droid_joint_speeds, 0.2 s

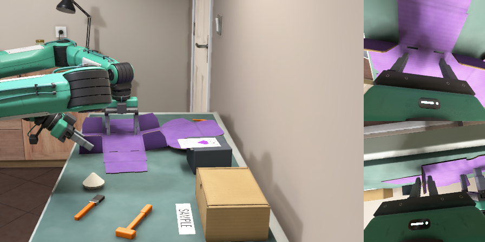R joints 100 20 -110 138 43 -103 125, 471 -69 44, 78 -10 -62, 12 99 -1, 19. L joints 96 28 -97 94 95 -86 -31, 602 90 27, 0 0 -100, 99 -13 0, 84. Torso joints 468. Base. Camera 359 -1394 518, 29 91 -29, 96 -29 2

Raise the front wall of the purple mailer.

[-0.01, -0.01, 0.01, -0.02, 0.02, 0.01, -0.01, 1.00, 0.00, 0.00, 0.00, 0.00, 0.00, 0.00, 0.00, 0.24, 0.000, 0.000, 0.000, 0.00]
